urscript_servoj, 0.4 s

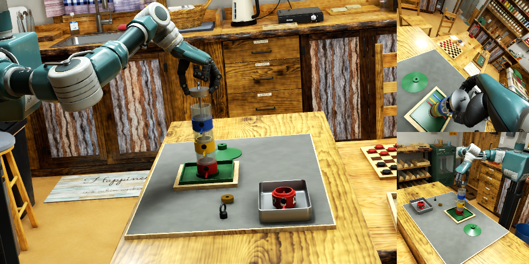R joints 90 34 -74 102 -116 84 -125, 581 -20 265, -2 2 -100, 98 21 -1, 49, tips 16 15 124, 24 79 125, 7 78 125, -10 43 56, -22 42 51. Torso joints 728. Base. Camera 790 -1610 644, -13 95 -30, 99 11 -10
servoj([1.5689, 0.5864, -1.2863, 1.7862, -2.0273, 1.4721, -2.1838])
rq_move(126)
set_thumb([0.016, 0.015, 0.124])
set_index([0.024, 0.079, 0.125])
set_middle([0.007, 0.078, 0.125])
set_ring([-0.010, 0.043, 0.056])
set_little([-0.022, 0.042, 0.051])
set_torso([0.728])
set_base([0.000, 0.000, 0.0000])

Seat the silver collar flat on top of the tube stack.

servoj([1.5199, 0.5986, -1.3146, 1.8095, -2.0784, 1.4313, -2.1609])
rq_move(165)
set_thumb([0.016, 0.033, 0.121])
set_index([0.023, 0.069, 0.124])
set_middle([0.006, 0.069, 0.123])
